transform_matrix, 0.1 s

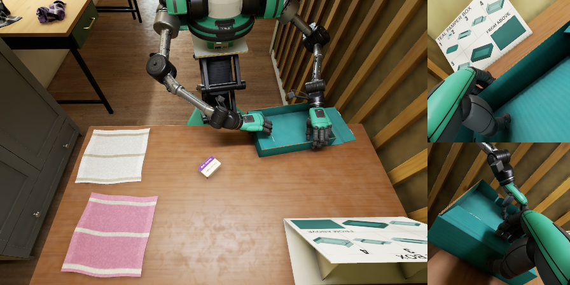R 561 56 56, -1 38 -92, -2 92 38, 38, tips 16 23 123, 21 75 125, 4 77 125, -12 79 122, -28 81 109. L 630 270 26, 41 -7 -91, -90 12 -41, 42, tips 16 -23 123, 20 -82 125, 4 -79 125, -12 -75 122, -27 -89 109. Base. Camera 1051 -212 774, -54 9 -84, 17 99 0
right matrix: -1.000 -0.016 -0.010 0.561 -0.019 0.923 0.384 0.056 0.003 0.384 -0.923 0.056; gripper: 0.038; thumb: 0.016 0.023 0.123; index: 0.021 0.075 0.125; middle: 0.004 0.077 0.125; ring: -0.012 0.079 0.122; little: -0.028 0.081 0.109
left matrix: -0.134 -0.904 0.406 0.630 -0.991 0.117 -0.067 0.270 0.013 -0.411 -0.911 0.026; gripper: 0.042; thumb: 0.016 -0.023 0.123; index: 0.020 -0.082 0.125; middle: 0.004 -0.079 0.125; ring: -0.012 -0.075 0.122; little: -0.027 -0.089 0.109
base: 0.000 0.000 0.000

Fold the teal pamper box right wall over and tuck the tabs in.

right matrix: -1.000 -0.018 -0.018 0.562 -0.023 0.941 0.338 0.059 0.011 0.338 -0.941 0.050; gripper: 0.042; thumb: 0.015 0.015 0.124; index: 0.021 0.077 0.126; middle: 0.004 0.077 0.126; ring: -0.012 0.077 0.122; little: -0.028 0.079 0.109
left matrix: -0.132 -0.906 0.402 0.629 -0.991 0.114 -0.067 0.271 0.015 -0.407 -0.913 0.014; gripper: 0.049; thumb: 0.015 -0.015 0.124; index: 0.021 -0.080 0.125; ring: -0.012 -0.074 0.122; little: -0.028 -0.090 0.109
